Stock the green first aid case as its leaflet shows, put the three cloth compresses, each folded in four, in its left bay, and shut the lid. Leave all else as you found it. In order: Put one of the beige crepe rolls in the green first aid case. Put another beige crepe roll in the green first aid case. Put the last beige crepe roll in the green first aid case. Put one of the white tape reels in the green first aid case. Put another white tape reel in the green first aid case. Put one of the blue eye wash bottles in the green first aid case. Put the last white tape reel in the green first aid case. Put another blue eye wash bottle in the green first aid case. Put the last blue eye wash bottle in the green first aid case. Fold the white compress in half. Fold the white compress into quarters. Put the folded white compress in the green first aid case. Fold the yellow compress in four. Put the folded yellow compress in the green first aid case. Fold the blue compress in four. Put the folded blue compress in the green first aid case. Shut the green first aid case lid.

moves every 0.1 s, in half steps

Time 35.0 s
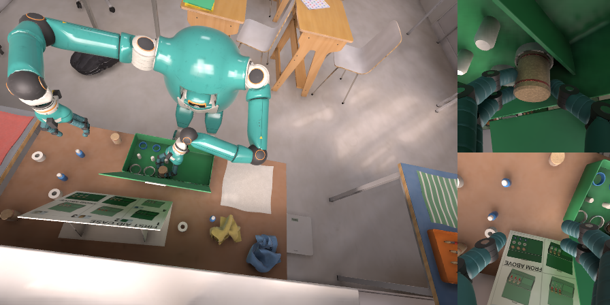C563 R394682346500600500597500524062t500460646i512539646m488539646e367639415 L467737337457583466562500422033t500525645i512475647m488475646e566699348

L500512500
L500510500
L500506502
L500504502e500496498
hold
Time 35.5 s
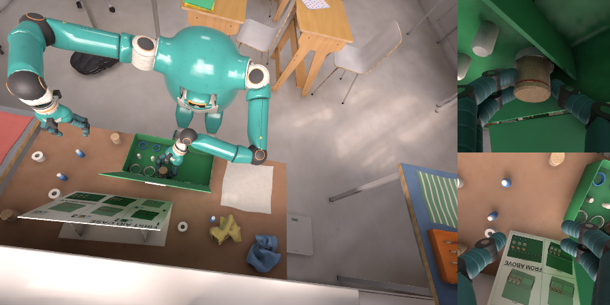C563 R394682346500600500597500524062t500460646i512539646m488539646e367639415 L467739337457583466562500422033t500525645i512475646m488475646e566700348

L502500500
hold
hold
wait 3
Lt500495499i500505499m500505499
Lt500501500i500501500m500501500
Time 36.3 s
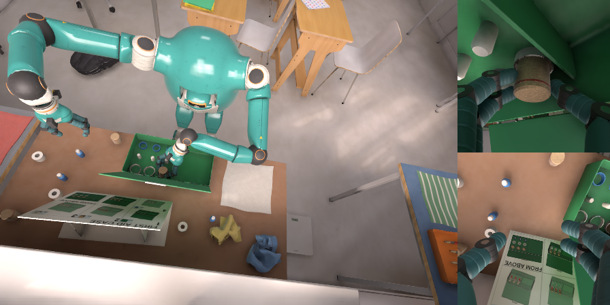C563 R394682346500600500597500524062t500460646i512539646m488539646e367639415 L467738337457583466562500422034t500525646i512474647m488475646e567699348

Lt500501500i500498500m500498500
Lt500502500i500497500m500497500
Lt500503500i500496500m500496500
Lt500504500i500496500m500496500
Li500498500
Lt500502500
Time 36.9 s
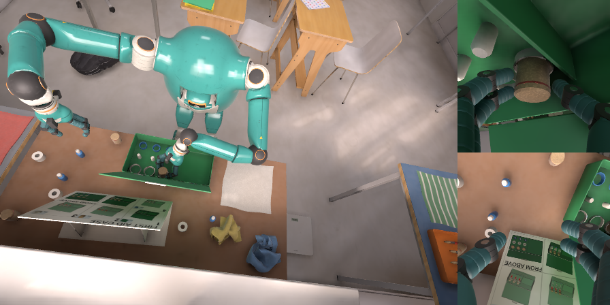C563 R394682346500600500597500524062t500460646i512539646m488539646e367640415 L468739337457584466562500422044t500531646i512470647m488470647e567699348

hold
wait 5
L502492502
L507480505
L513464507500500498500
L519452510502502498500
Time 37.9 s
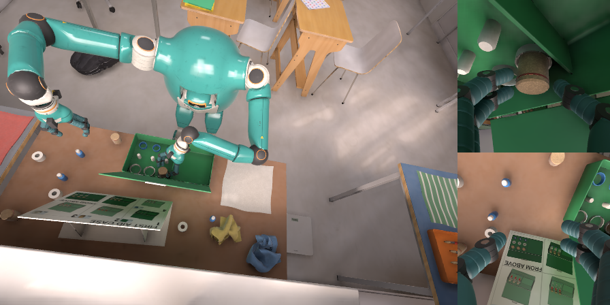C563 R394682346500600500597500524062t500460646i512539646m488539646e367640415 L469734338457584466562500422044t500531646i512470647m488469647e567698347

L530446513502506498500
L538446514504510496500
L544446513503512494500
L546448513503514494500
L546454513505514493500
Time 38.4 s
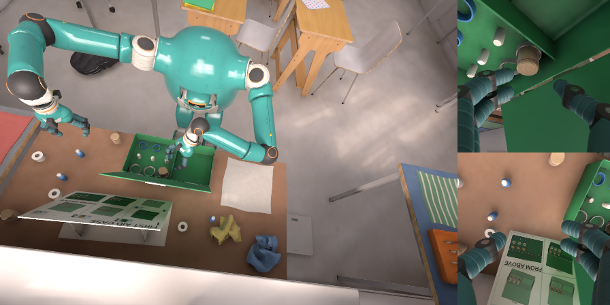C563 R394682346500600500597500524062t500460646i512539646m488539646e367639415 L480719342458586472555500416044t500531646i512470647m488469647e576689345

L542458511505512493500
L529468509504508496500
L517482504502506496500
L508492501
hold
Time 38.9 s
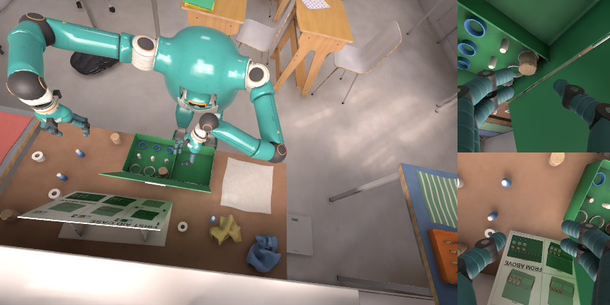C563 R394682346500600500597500524062t500460646i512539646m488539646e367639415 L487712344459588477548500412044t500531646i512470647m488469647e581683345

hold
hold
L512498499500502500500t500506500i500494500m500495500
L528492499500504500500
L552486498500508498500
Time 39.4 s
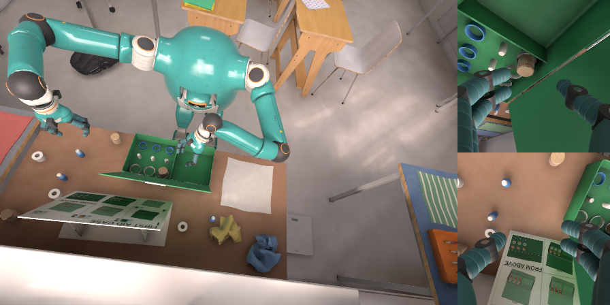C563 R394682346500600500597500524062t500460646i512539646m488539646e367640415 L491711344459589478546500411053t500536646i512465647m488466647e584682346

L576480495502510498500
L592476494502514498500e599466539
L598474495502516498500m500499500
L600472495502514496500
L600472495502514496500
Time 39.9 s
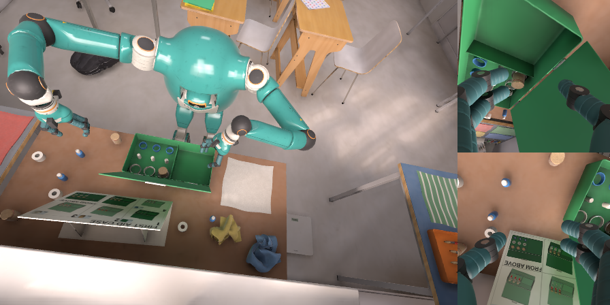C563 R394682346500600500597500524062t500460646i512539646m488539646e367640415 L517704343459590484535500406056t500537646i512464647m488464647e610674358

L600472495502516496500
L600474493502516496500
L601478489502516498500
L601482487500516498500
L603486482500518498500
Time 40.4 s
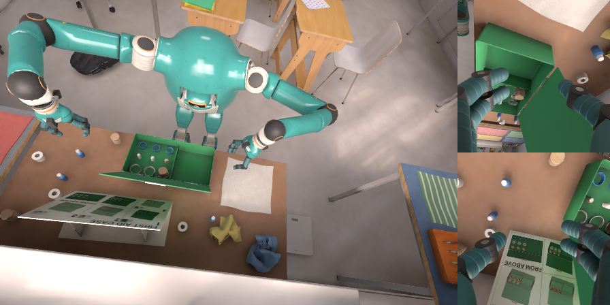C563 R394682346500600500597500524062t500460646i512539646m488539646e367640415 L544698341459591491520500402056t500537646i512464647m488464647e631660381

L602490480500520498500
L602492478500520498500
L600492479500518500500
L594492479500518500500
L587492482500516498500
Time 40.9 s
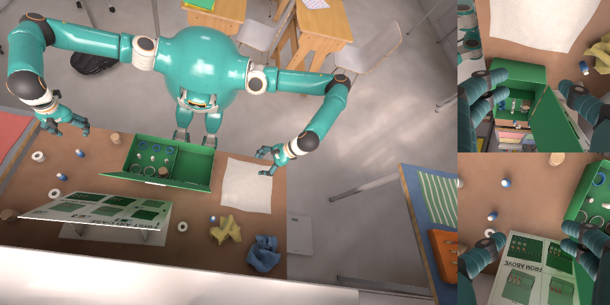C563 R394682346500600500597500524062t500460646i512539646m488539646e367640415 L571695335458591499503500400056t500537646i512464647m488464647e634638400

L563496487500512498500e497482512
L537498492500508500500e502500504
L518500496
hold
L500500500500500498500
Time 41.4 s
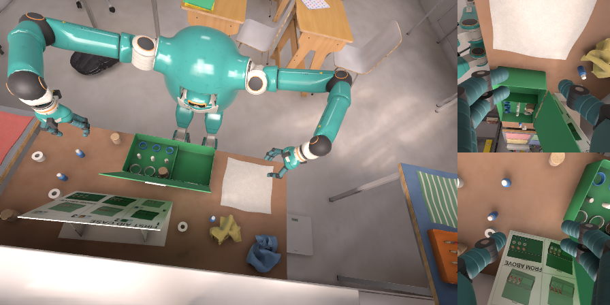C563 R394682346500600500597500524062t500460646i512539646m488539646e367639415 L579695334458591501498500400056t500537646i512464647m488464647e633635402

hold
hold
hold
B500498500
B500494500
B500490500
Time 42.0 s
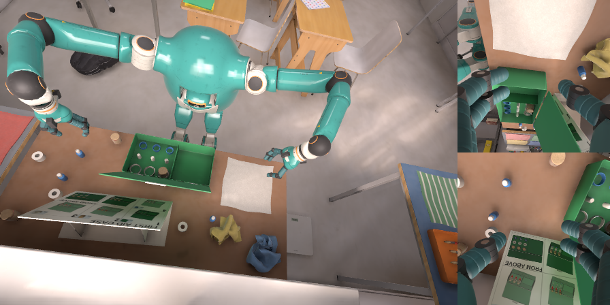C563 R393682346500600500597500524062t500460646i512539646m488539646e366639415 L578695334458591501498500400056t500537646i512464647m488464647e632635402

B500487500
B499483499
B499479499
B499476500
B500473500
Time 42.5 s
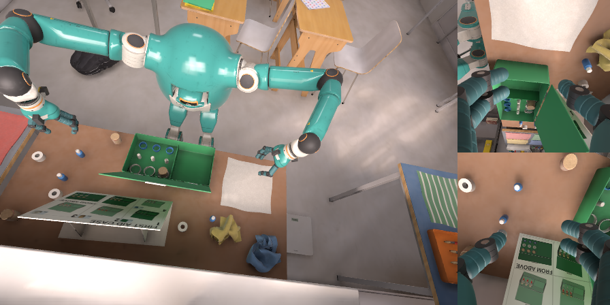C563 R383682348500600500597500524062t500460646i512539646m488539646e356639416 L568695335458591501498500400056t500537646i512464647m488464647e622635403

B500471499
B499468499
B499466500
L498498502 B499465500
B499464499
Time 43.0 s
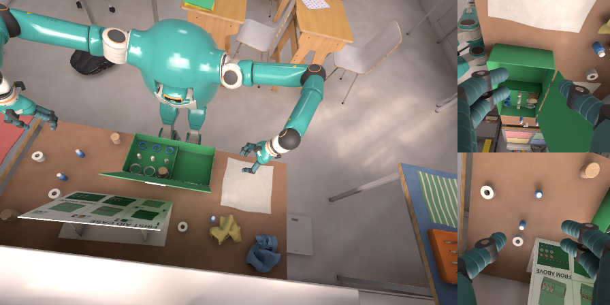C563 R365682350500600500597500524062t500460646i512539646m488539646e338639419 L550694338458591501498500400056t500537646i512464647m488464647e604635405

B499462499
B499462499
B499462499
B499462499
B499463500
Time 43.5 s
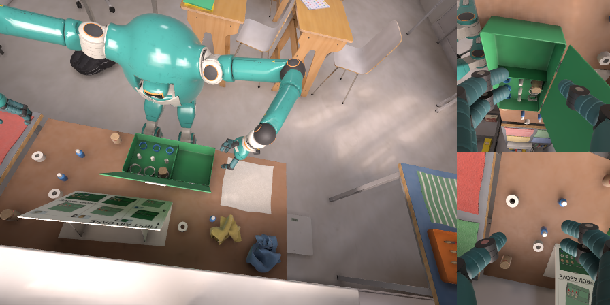C563 R344682354500600500597500523062t500460646i512539646m488539646e317639422 L529694340458591501498500400056t500537646i512464647m488464647e583635407

B499465500
B499466499
B499468499
B499471500
B499473500
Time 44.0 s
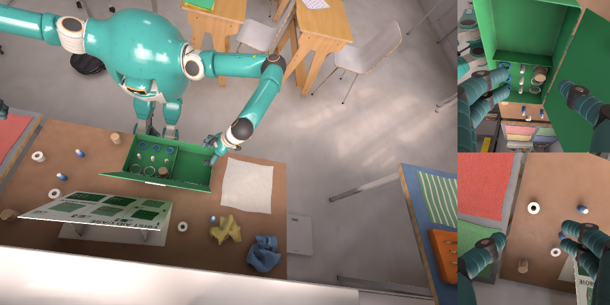C563 R325682356500600500597500523062t500460646i512539646m488539646e299639425 L510694342458591501497500400056t500537646i512464647m488464647e565635410

B500476499
B500479499
B500483500
B499487500
B499490500
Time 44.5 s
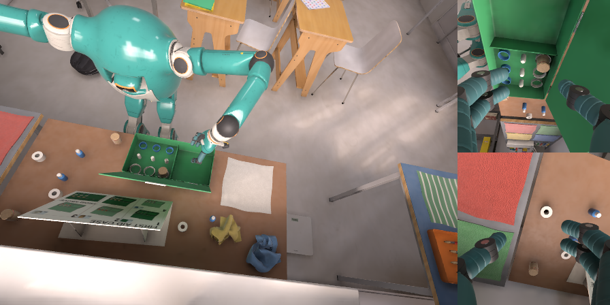C563 R315682358500600500597500523062t500460646i512539646m488539646e289639426 L499694344458591501497500400056t500537646i512464647m488464647e555635411

B500494500
hold
hold
hold
hold
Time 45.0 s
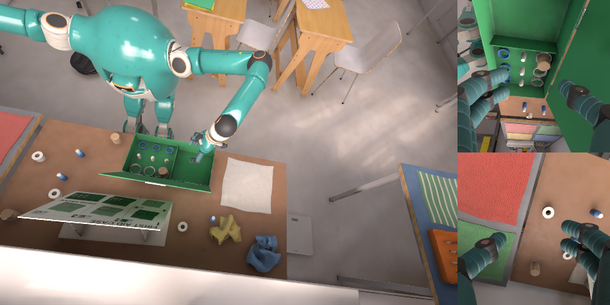C563 R314682358500600500597500523062t500460646i512539646m488539646e287639426 L498695344458591501497500400056t500537646i512464647m488464647e553635411

hold
hold
hold
R503506492498502500500
R506512479496504500500t500505500i500496500m500496500
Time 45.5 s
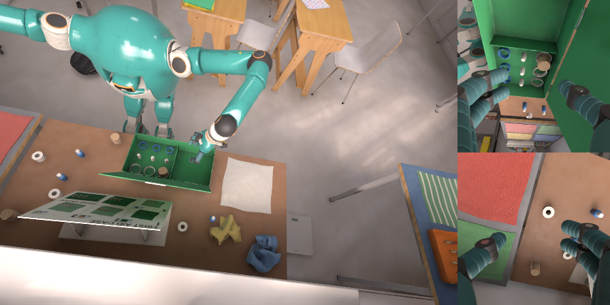C563 R314683357500600500597500522062t500460646i512539646m488539646e287639426 L498694344458591501497500400056t500537646i512464647m488464647e553635411

R509524459492508499500t500503500i500497500m500497500
R513534440488512499500t500506500i500495500m500495500
R516542430486514500500t500501500i500499500m500499500
R517546425484514500500
R517546423482516500500t500498500i500501500m500501500
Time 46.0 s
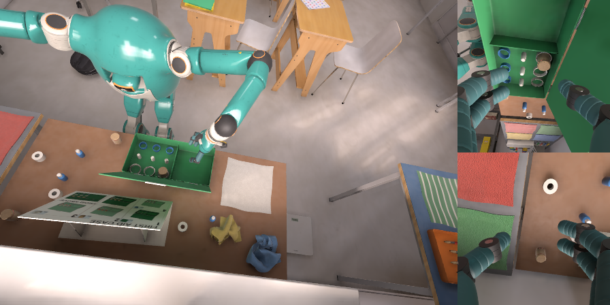C563 R317692341500599489599501512054t500464646i512535647m488535647e289643416 L498694344458591501497500400056t500537646i512464647m488464647e553635411

R517546421482516500500
R519544421482516500500t500499500
R519544423482516500500e518518453
R519546423482514500500e519518455
R517546423484514500500
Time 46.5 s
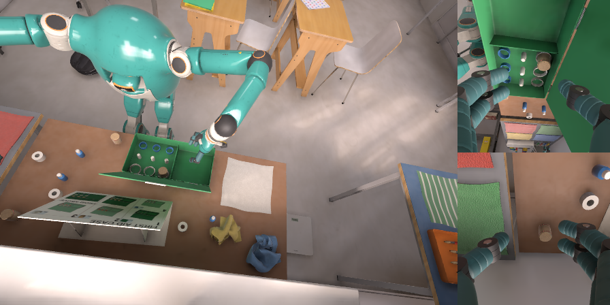C563 R323704319498597474600501497055t500463646i512535647m488535647e294649403 L498694344458591501497500400056t500537646i512464647m488464647e553635411

R515552426486512500500
R515556428488510501500
R514560434492506501500
R511566438
R509566442
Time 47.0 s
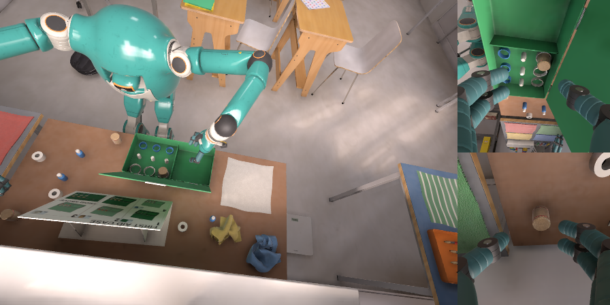C563 R327720300496594467599500489055t500463646i512535647m488535647e303659390 L498694344458591501497500400056t500537646i512464647m488464647e553635411

R508558451
R506542465
R504526479
R501512490
hold
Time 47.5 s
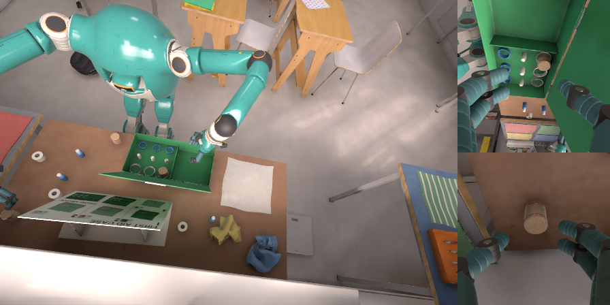C563 R329730291496594467599500489055t500463646i512535647m488535647e310666383 L498694344458591501497500400056t500537646i512464647m488464647e553635411

hold
hold
R500504498
R499512494
R499522488e513506488
R500530482
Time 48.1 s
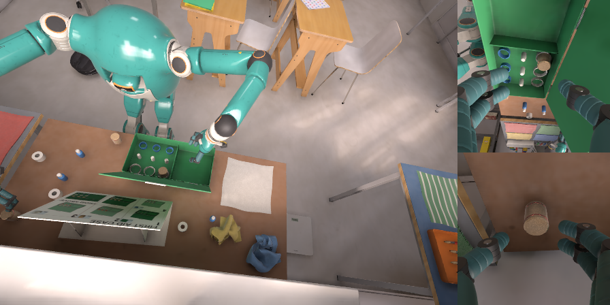C563 R328733290496594466599500489055t500463646i512535647m488535647e311667381 L498694344458591501497500400056t500537646i512464647m488464647e553635411

R500536480498500500500
R498540480
R496538484
R498536486
R499528492
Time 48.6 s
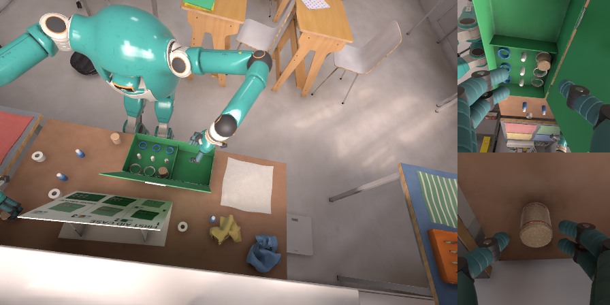C563 R328743285496594466599500489055t500463646i512535647m488535647e317673378 L498694344458591501497500400056t500537646i512464647m488464647e553635411

R500516496
R500506498
hold
hold
Rt500504500i500496500m500496500
Rt500505500i500495500m500495500
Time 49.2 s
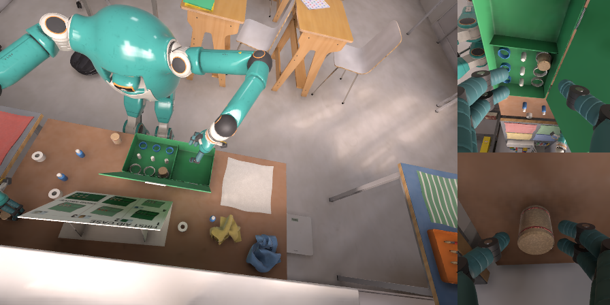C563 R328745284496594466599500489052t500465646i512534647m488534647e318675377 L498694344458591501497500400056t500537646i512464647m488464647e553635411

Rt500505500i500495500m500495500
Rt500505500i500495500m500495500
Rt500505500i500495500m500495500
Rt500505500i500495500m500495500
Rt500506500i500495500m500495500
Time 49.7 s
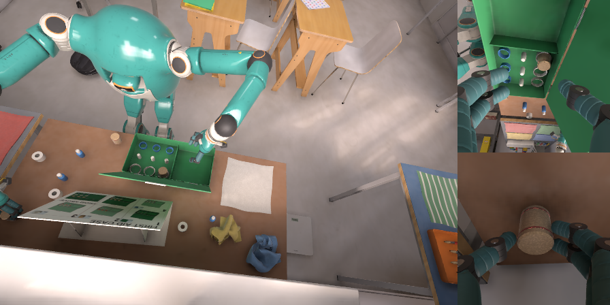C563 R328745284496594466599500489038t500472646i512527647m488527647e318675377 L498694344458591501497500400056t500537646i512464647m488464647e553635411

Rt500506500i500495500m500495500
Rt500503500i500495500m500495500
Rt500503499i500498499m500498499
Rt500508497i500495498m500495498
Rt500512496i500492498m500492498
Ri500492498m500492498
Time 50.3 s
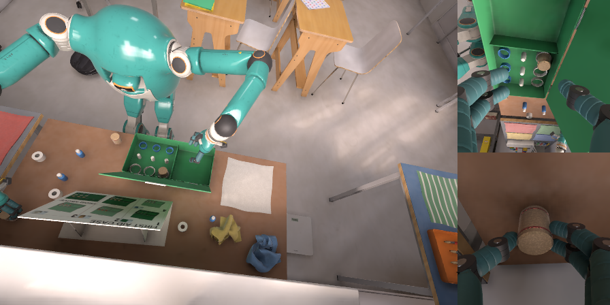C563 R328745284496594466599500489033t500475645i512525646m488525646e318675377 L498694344458591501497500400056t500537646i512464647m488464647e553635411

Rt500511497i500491498m500491498
hold
hold
R502488502
R505474505
R507452511
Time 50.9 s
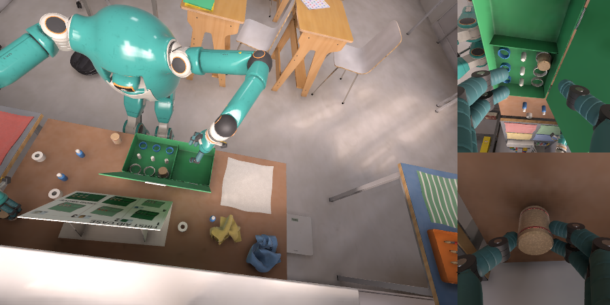C563 R328742285496594466599500489033t500475645i512525646m488525646e317673378 L498694344458591501497500400056t500537646i512464647m488464647e553635411

R517438520500498500500
R531438537502494500500e466456522
R545448551502490500500e463458529
R554454560500488500500e463464531
R558458563500488500500
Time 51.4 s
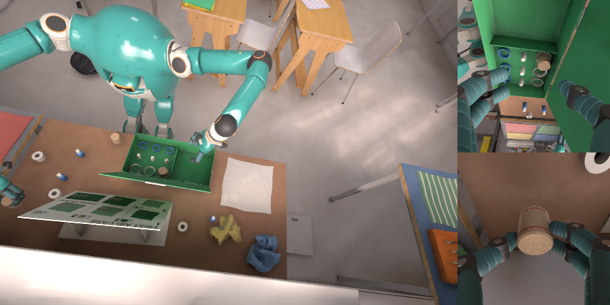C563 R338727296498594465600501496032t500475645i512525646m488525646e308662384 L498694344458591501497500400056t500537646i512464647m488464647e553635411

R559460567502488500500
R560460565502488498500
R564466563502486498500
R570474558502484500500
R577484553502484500500
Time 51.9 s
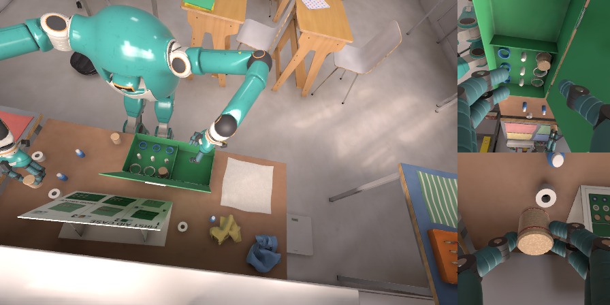C563 R355718314502594466600501508032t500475645i512525646m488525646e303657390 L498694344458591501497500400056t500537646i512464647m488464647e553635411

R581492551502482498500e509492491
R583496548500482500500e516492484
R584496548500482500500
R586496548502480498500
R586496548502480498500
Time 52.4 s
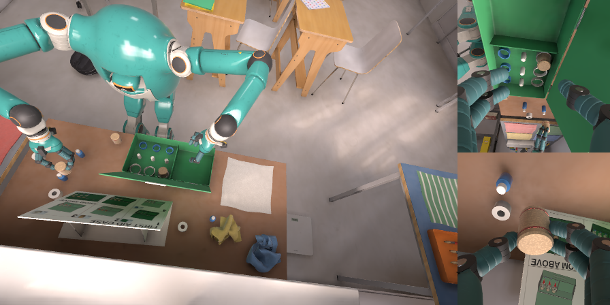C563 R378716329509594467597500525032t500475645i512525646m488525646e307656385 L498694344458591501497500400056t500537646i512464647m488464647e553635411

R584496548500482500500
R584496546500482500500
R587498538502482500500e548496462
R590500529502482500500
R593502517500480500500
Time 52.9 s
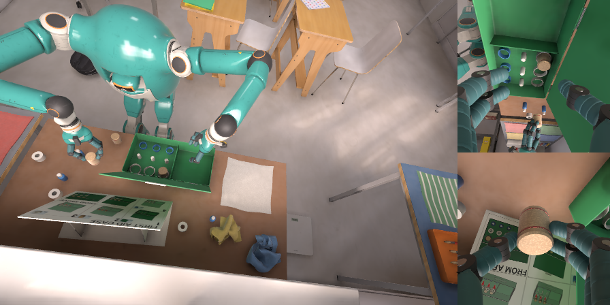C563 R401716340514594469591500542032t500475645i512525646m488525646e320656375 L498694344458591501497500400056t500537646i512464647m488464647e553635411

R595504506500480498500
R597504502500480498500
R597502502500480500500
R597506500500482500500
R594510496500484498500
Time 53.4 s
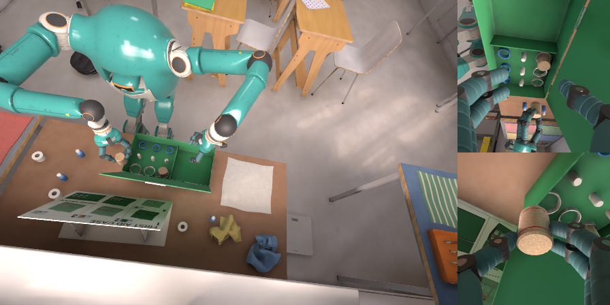C563 R428717342519594473582500558032t500475645i512525646m488525646e342659365 L498694344458591501497500400056t500537646i512464647m488464647e553635411

R592518491500488498500e582508482
R585528486
R569540486
R547550486498498500500
R525544491
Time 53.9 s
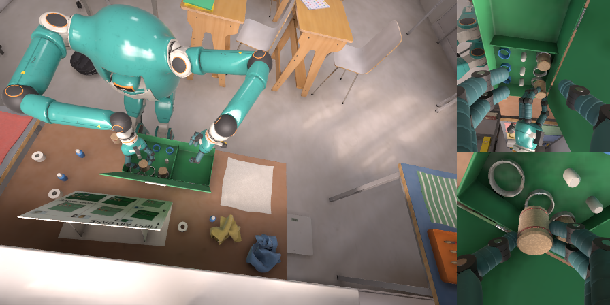C563 R448726339521594474578500563032t500475645i512525646m488525646e361665363 L498694344458591501497500400056t500537646i512464647m488464647e553635411

R508532497
R502516500
hold
hold
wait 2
R500502500
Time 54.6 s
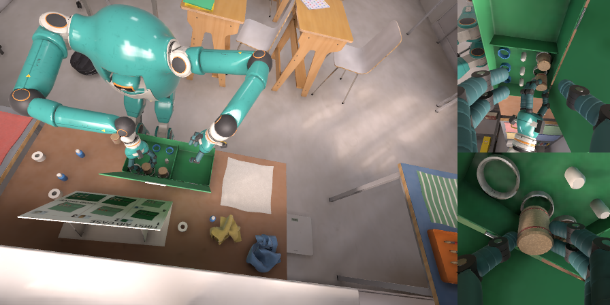C563 R450730339521594473578500563032t500475645i512525646m488525646e363667363 L498694344458591501497500400056t500537646i512464647m488464647e553635411

R502504502
R504508503
R504510501
R502510502
R502510502
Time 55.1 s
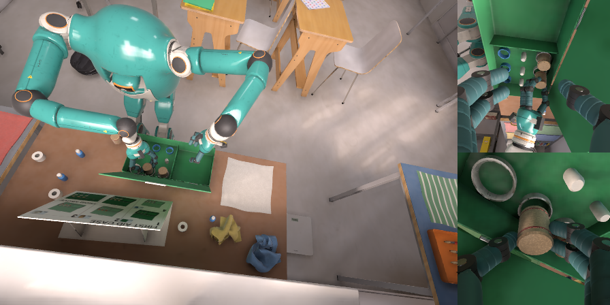C563 R450732339521594473578500563032t500475645i512525646m488525646e364669363 L498694344458591501497500400056t500537646i512464647m488464647e553635411

R500510500
R500512500
R500512500
R500510500
R500510500
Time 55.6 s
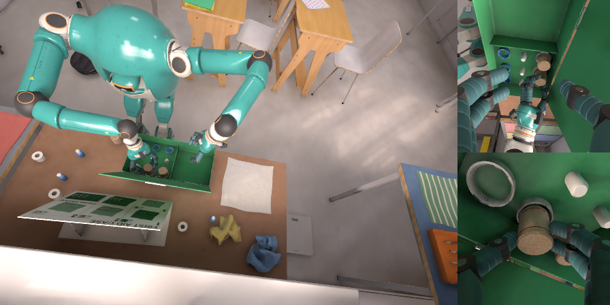C563 R450735339521594473578500563032t500475645i512525646m488525646e364670363 L498694344458591501497500400056t500537646i512464647m488464647e553635411

R500512500
R500512500
R500510500
R500508500
R500500500
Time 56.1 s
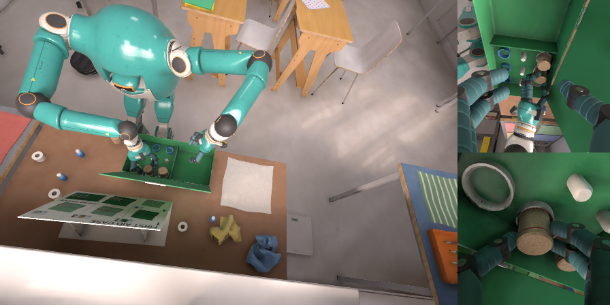C563 R451737339522594473578500563032t500475645i512525646m488525646e364672363 L498694344458591501497500400056t500537646i512464647m488464647e553635411

hold
R500500500
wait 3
Rt500508498i500494498m500493498
Rt500503499i500498499m500498499
Rt500499500i500501500m500501500
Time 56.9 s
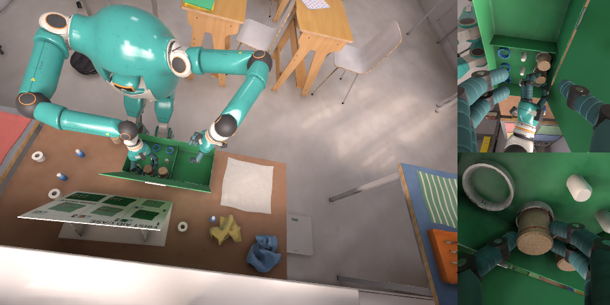C563 R450737339521594473578500563034t500474645i512525646m488526646e364672363 L498694344458591501497500400056t500537646i512464647m488464647e553635411

Rt500498500i500502500m500502500
Rt500497500i500503500m500503500
Rt500497500i500503500m500503500
hold
Rt500498500
hold
Ri500501500
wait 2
R500490502
R499478504
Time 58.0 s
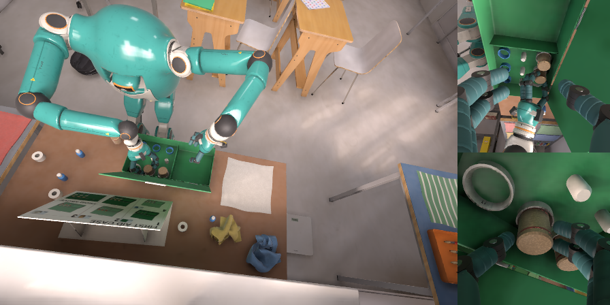C563 R450737339521594473578500563042t500470646i512529646m488529646e364671363 L498694344458591501497500400056t500537646i512464647m488464647e553635411

R493458507
R485446512502500502500
R472442520503498506500
R459446527505498509500t500496500i500504500m500505500
R448454533505496511500t500493500i500507500m500507500
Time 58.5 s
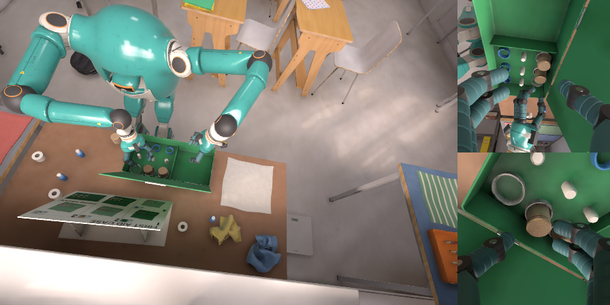C563 R444723344518595475577502564044t500469646i512530646m488530646e359663363 L498694344458591501497500400056t500537646i512464647m488464647e553635411

R442462535506494513500i500506500
R440472540508494513500
R439482544508492515500e463472507
R437494546508490515500
R437502548508488515500
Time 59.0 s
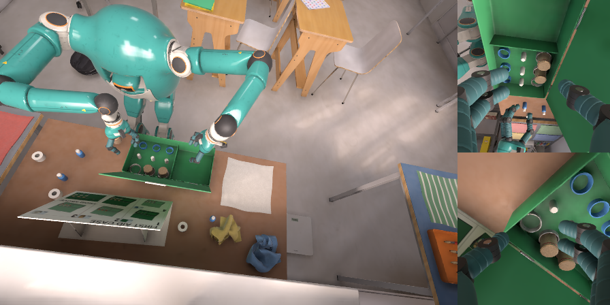C563 R427717355508598481572508569055t500463645i512536646m488536646e348656364 L498694344458591501497500400056t500537646i512464647m488464647e553635411

R438506550508488515500
R438506550508488515500
R438508550508488517500
R442512551508488515500
R454524548505490511500
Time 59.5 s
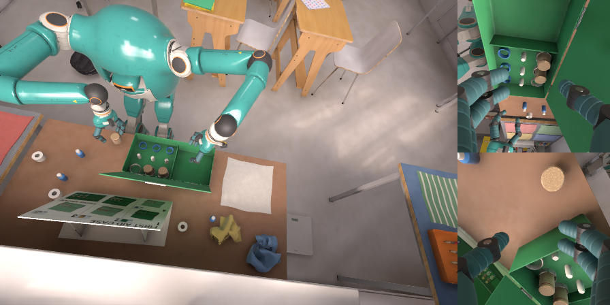C563 R410719369495599487562513578056t500463645i512536646m488536646e338655367 L498694344458591501497500400056t500537646i512464647m488464647e553635411

R465538545503494508500
R481550541e498522500
R492554535
R497542525502500502500
R498526514
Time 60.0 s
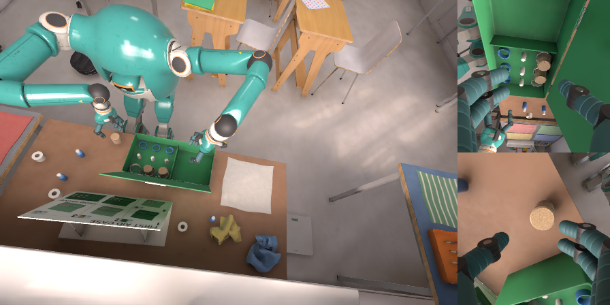C563 R404731379492599489559514580056t500463645i512536646m488536646e337661367 L498694344458591501497500400056t500537646i512464647m488464647e553635411

R499512508500500500500
hold
hold
hold
R500504500
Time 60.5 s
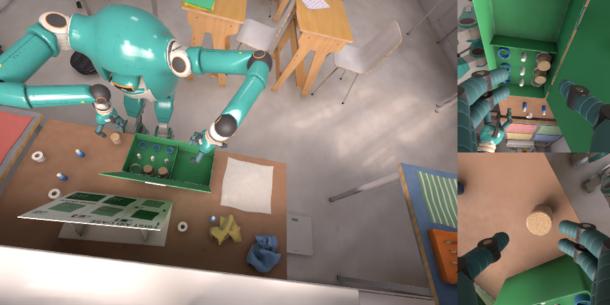C563 R404732380492599489559514579056t500463645i512536646m488536646e337662367 L498694344458591501497500400056t500537646i512464647m488464647e553635411

R500510500
R500520500
R500526502500498500500
R500532502
R500534500
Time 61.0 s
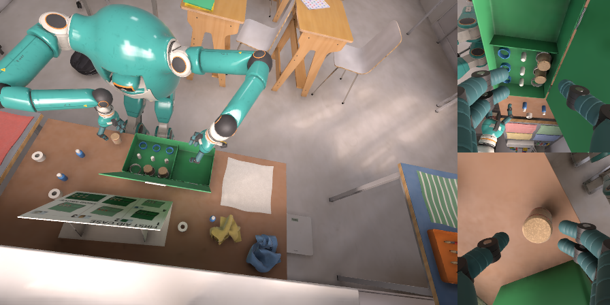C563 R404739380492599489558514580056t500463645i512536646m488536646e338666367 L498694344458591501497500400056t500537646i512464647m488464647e553635411

R500534500
R500530502
R500522502
R500514500
hold
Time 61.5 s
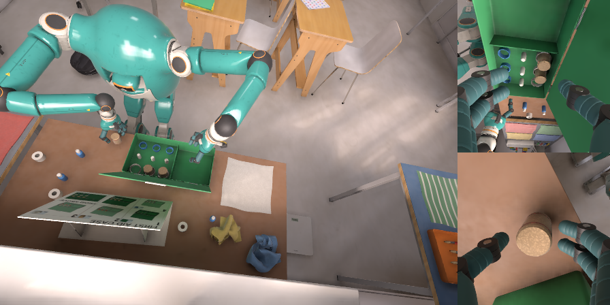C563 R404745380492599489558514580056t500463645i512536646m488536646e338671367 L498694344458591501497500400056t500537646i512464647m488464647e553635411

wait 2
Rt500505500i500495500m500495500
hold
R500500500500500502500t500505500m500495500
Rt500505500i500495500m500495500
Rt500505500i500495500m500495500
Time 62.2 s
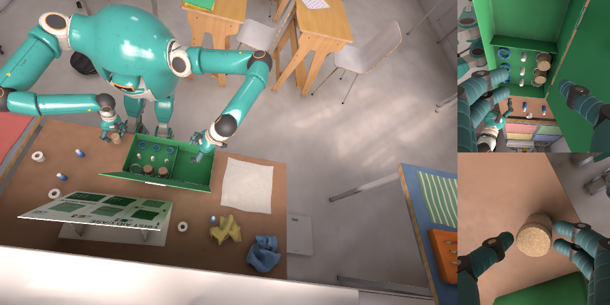C563 R404745380491599489558514580043t500469646i512530646m488530647e339671367 L498694344458591501497500400056t500537646i512464647m488464647e553635411

Rt500505500m500495500
Rt500505500i500495500m500495500
Rt500505500i500495500m500495500
Rt500501500m500500501
Rt500501500i500501500m500499500
